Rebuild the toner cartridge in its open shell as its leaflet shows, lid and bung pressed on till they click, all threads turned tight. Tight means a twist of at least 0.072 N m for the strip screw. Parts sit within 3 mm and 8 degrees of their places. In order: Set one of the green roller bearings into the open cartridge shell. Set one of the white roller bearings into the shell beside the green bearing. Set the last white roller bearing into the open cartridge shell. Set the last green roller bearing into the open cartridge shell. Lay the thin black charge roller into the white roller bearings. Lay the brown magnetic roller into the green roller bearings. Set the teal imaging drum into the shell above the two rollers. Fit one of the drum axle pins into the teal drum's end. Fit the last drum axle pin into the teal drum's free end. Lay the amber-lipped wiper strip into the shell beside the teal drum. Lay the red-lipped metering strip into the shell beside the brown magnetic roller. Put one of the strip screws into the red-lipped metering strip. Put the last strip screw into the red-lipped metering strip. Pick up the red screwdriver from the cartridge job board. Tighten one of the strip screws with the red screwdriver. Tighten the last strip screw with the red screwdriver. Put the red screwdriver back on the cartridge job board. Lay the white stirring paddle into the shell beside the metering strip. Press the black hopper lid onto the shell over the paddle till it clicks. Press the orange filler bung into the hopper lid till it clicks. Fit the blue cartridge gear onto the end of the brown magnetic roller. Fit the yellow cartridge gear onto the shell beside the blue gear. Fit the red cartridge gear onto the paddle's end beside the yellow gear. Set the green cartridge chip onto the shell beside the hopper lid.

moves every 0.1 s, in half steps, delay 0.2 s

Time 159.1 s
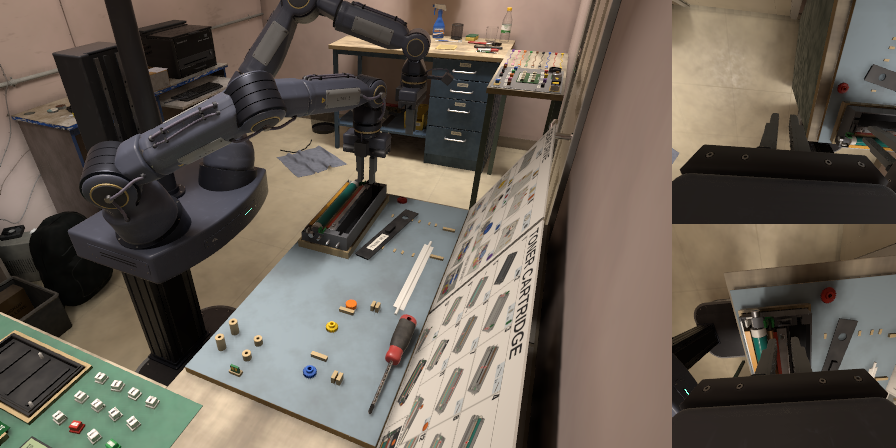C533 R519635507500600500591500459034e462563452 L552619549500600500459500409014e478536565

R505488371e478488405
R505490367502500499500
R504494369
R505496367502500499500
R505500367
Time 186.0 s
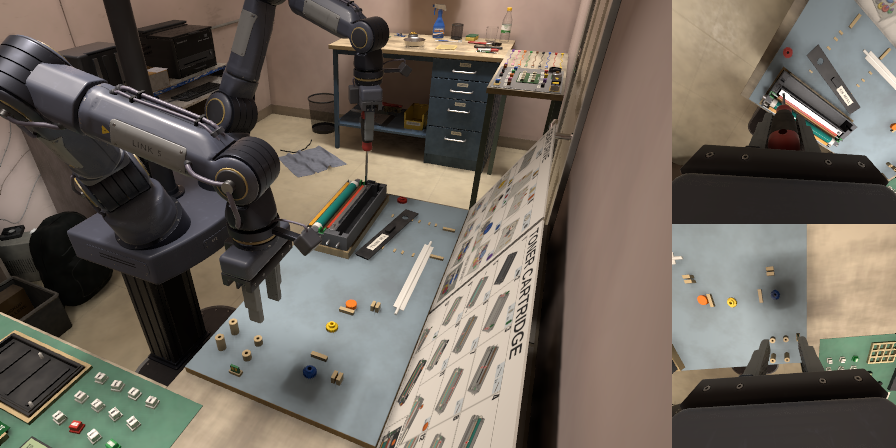C533 R474619376500600500459500409040e402538398 L519606511500600500489500401033e461524558

L498502501500622500500
L496502502499622498500e511508515
L496502502498622501500
L498502501498624501500
L498502501500624500500
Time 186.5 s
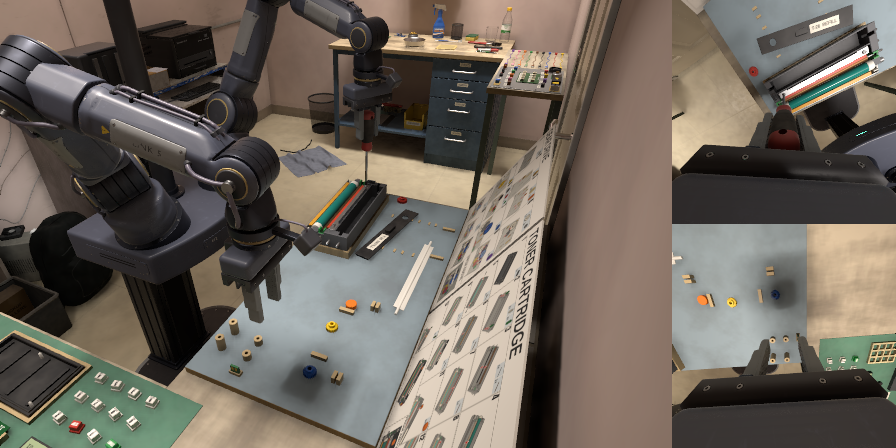C533 R474619376500600500459500409040e402538398 L519606511500600500406500467033e463525561

L496502502499622498500
L497502503497622499500
L499502503498624501500
L498502501500622500500
L498502501500626500500
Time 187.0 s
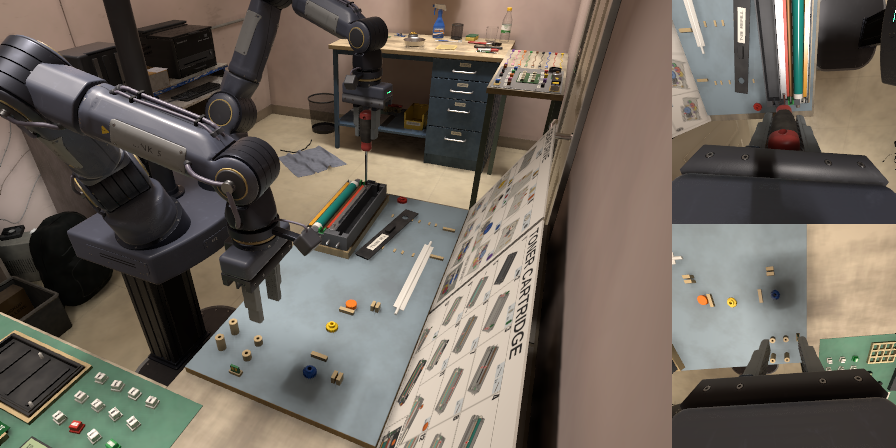C533 R474619376500600500459500409040e402538398 L519606511500600499429500571033e464527563

L498502501500614500500
L499502503498574501500
hold
hold
L498502501500502500500
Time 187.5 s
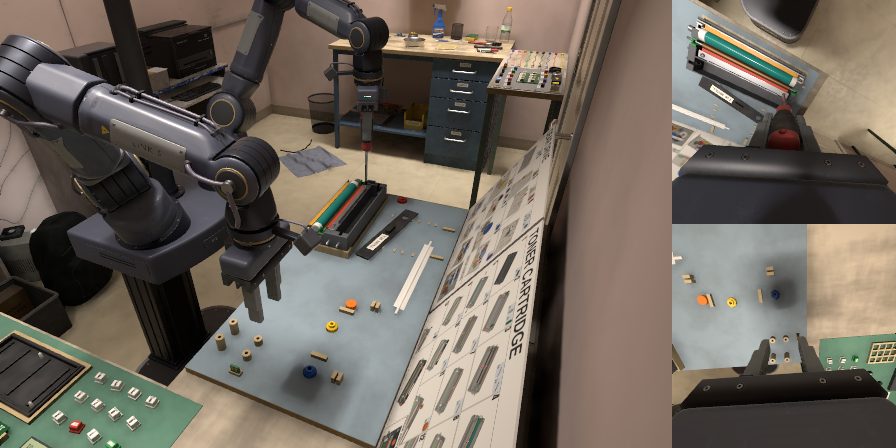C533 R474619376500600500459500409040e402538398 L519606511500600500510500600033e465528565

L498502501500494500500
L498496501500452500500
L498492501500406500500
L498490501500386500500
L496494502500380500500
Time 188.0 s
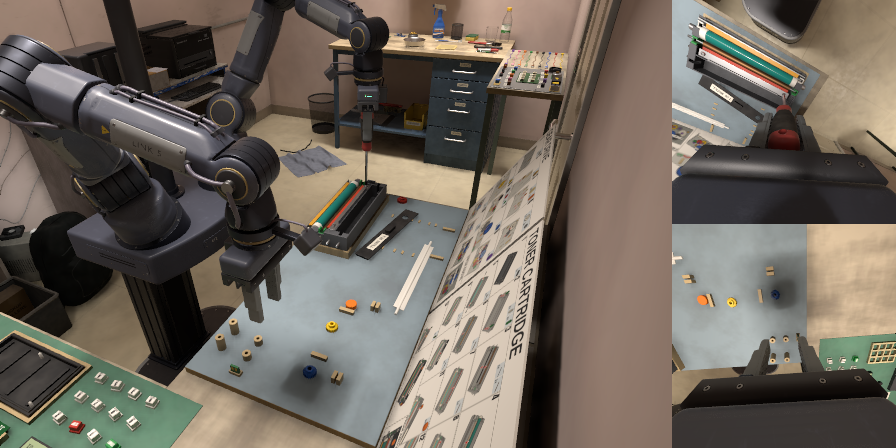C533 R474619376500600500459500409040e402538398 L519606511500600500486500599033e464527564

L497498499500378500500
L498498501500382500500
L498498501500382500500
L498498501500380500500
L498498501500378500500
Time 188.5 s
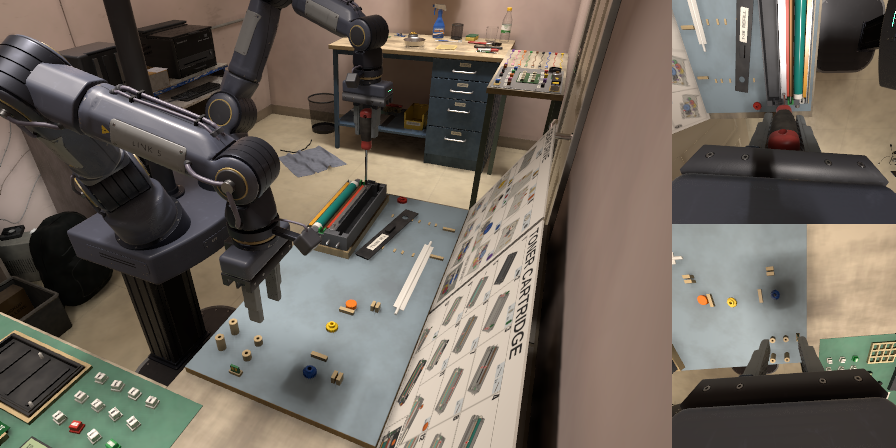C533 R474619376500600500459500409040e402538398 L519605511500600500402500521033e462526562

L500498500498376501500
L498498501499380503500
L498498501501378502500
L499500503500380500500
L499500503500380500500
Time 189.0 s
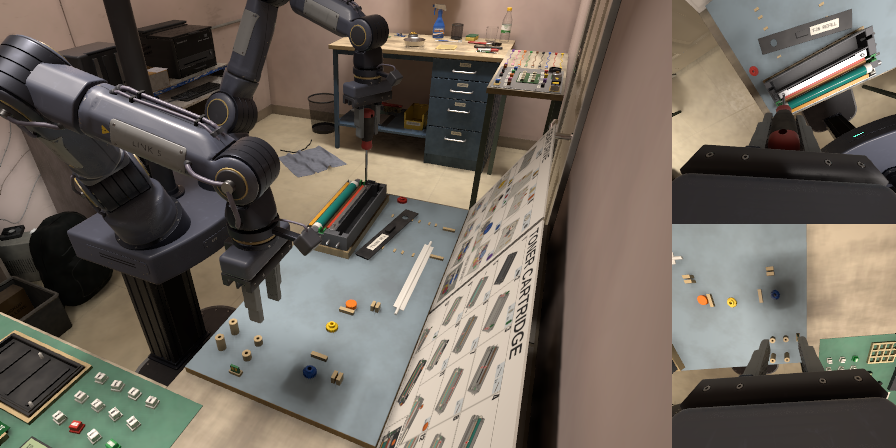C533 R474619376500600500459500409040e402538398 L519605511499600499431499428033e461524559

L498498501500380500500
L500498500500378500500
L499498503500380500500
L499498503500380500500
L498498501500380500500
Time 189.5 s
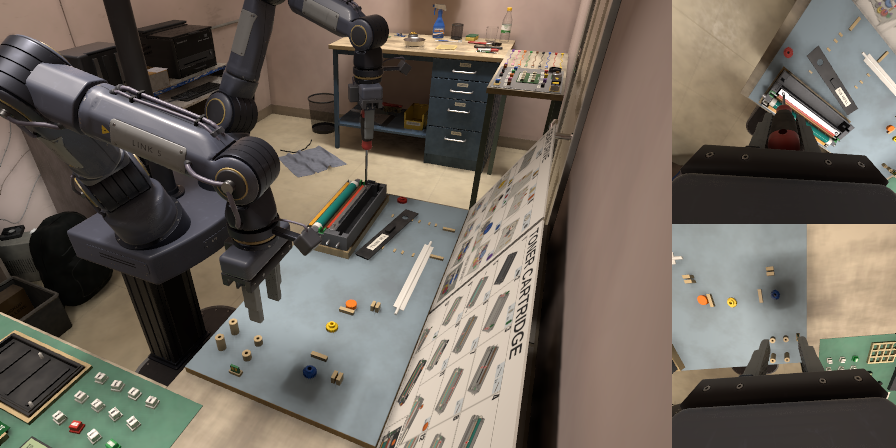C533 R474619376500600500459500409040e402538398 L519605511500600500536500407033e460523557

L498498501498378501500
L499502503498380501500
L497504503500388500500
L496506502501428502500
L498506501500482500500
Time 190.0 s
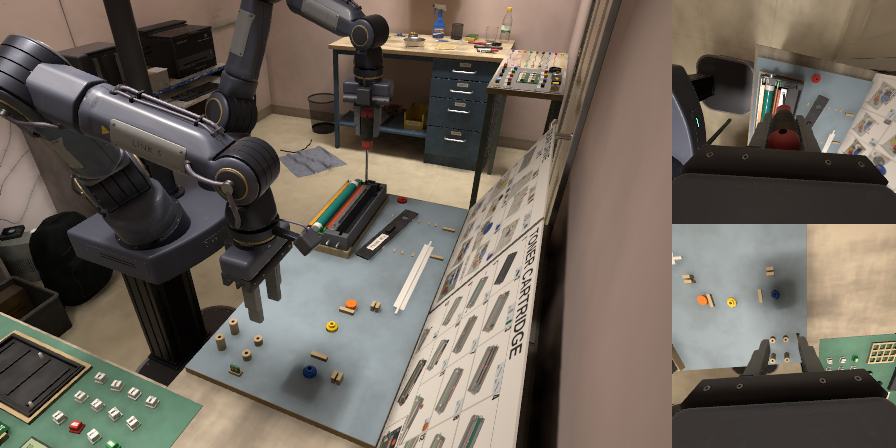C533 R474619376500600500459500409040e402538398 L519606511500600499600500490033e458523555

L498504501500546500500
L498502501500594500500
L498502501498616501500
L498502501498624501500
L498502501497626499500
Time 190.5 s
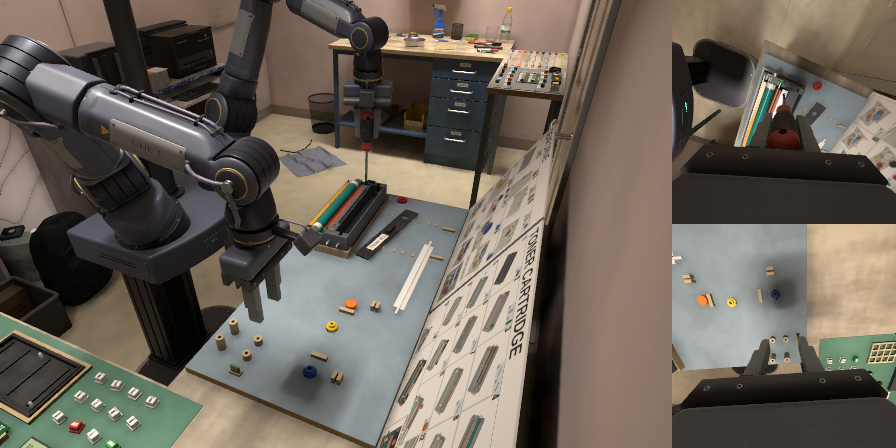C533 R474619376500600500459500409040e402538398 L519606511500600500595500467033e459523555

L498502501497624499500
L497502499500622500500
L497502499500620500500
L498502501498624501500
L498502501498626501500
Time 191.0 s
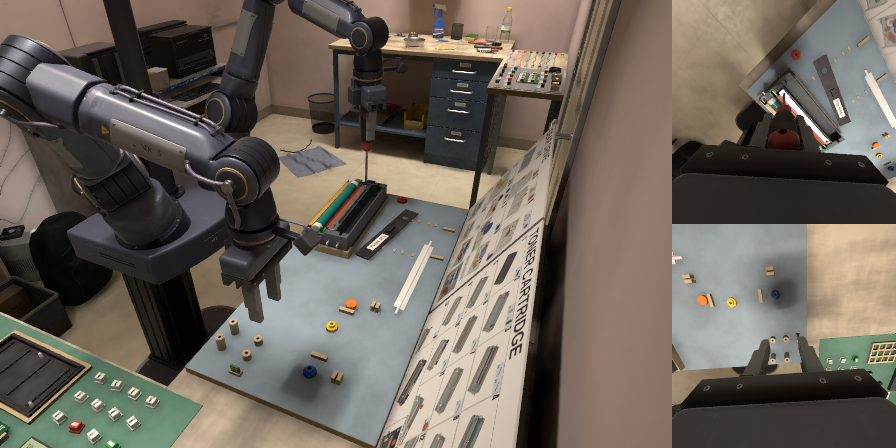C533 R474619376500600500459500409040e402538398 L519606511500600500511500401033e461524557

L496502502498622501500
L496502502497624499500
L496502502497622499500e511508515
L498502501500622500500
L498502501500624500500
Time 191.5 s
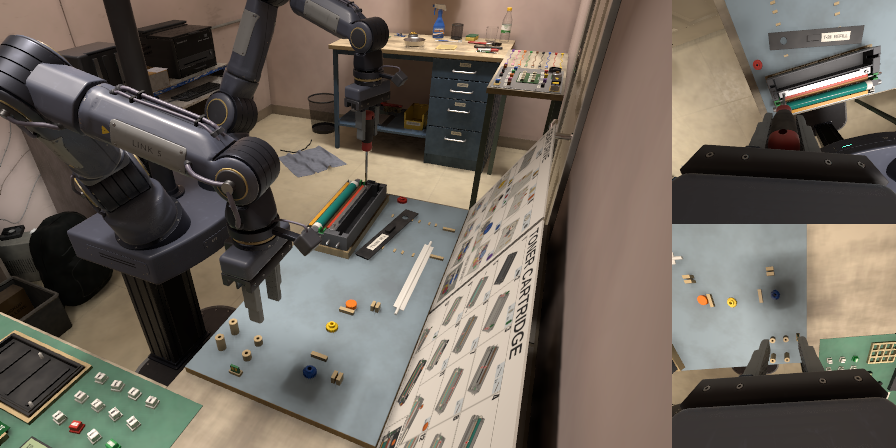C533 R474619376500600500459500409040e402538398 L519606511500600499415500447033e462525560

L498502501500622500500
L496502502500624500500
L496502502498624501500
L499502503498624501500
L499502503498624501500
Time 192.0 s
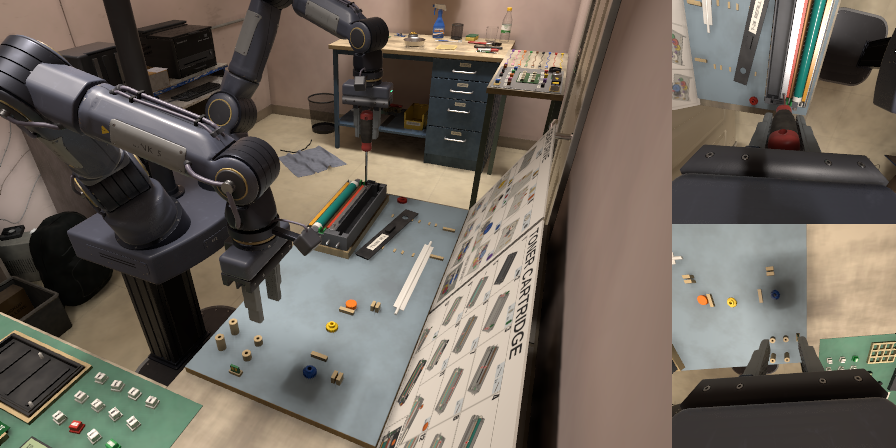C533 R474619376500600500459500409040e402538398 L519606511500600500415500553033e464526563

L498502501500622500500
L498502501499614498500
L499502503497576499500
L499502503
L498502501500506500500
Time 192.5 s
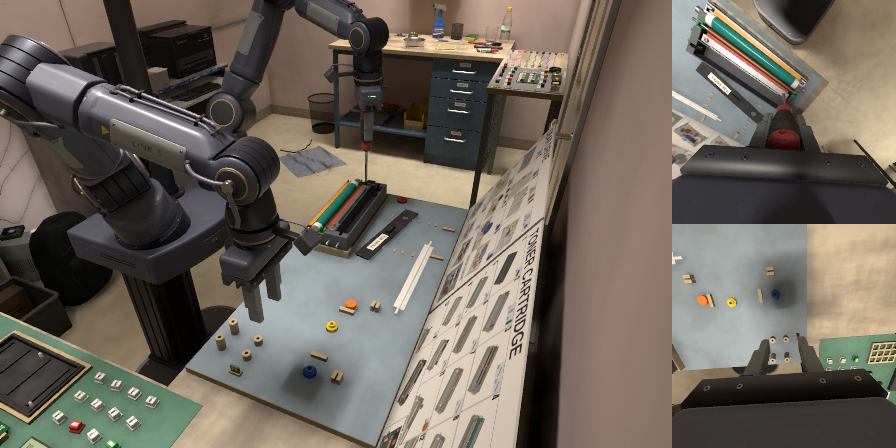C533 R474619376500600500459500409040e402538398 L519606511500600500508500600033e465528565

hold
hold
L498496501498450501500
L498492501498400501500
L498490501500382500500
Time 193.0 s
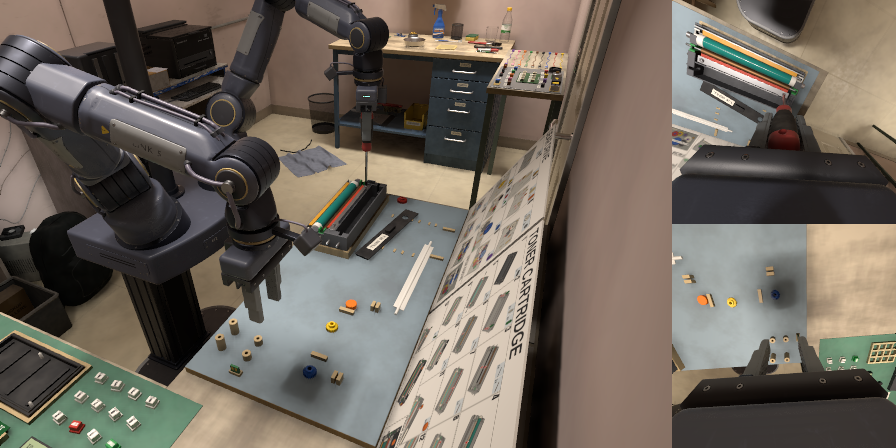C533 R474619376500600500459500409040e402538398 L519606511500600500507500600033e465528565

L498494501500382500500
L498498501500382500500
L498498501501380502500
L498498501501378502500
L498498501500378500500
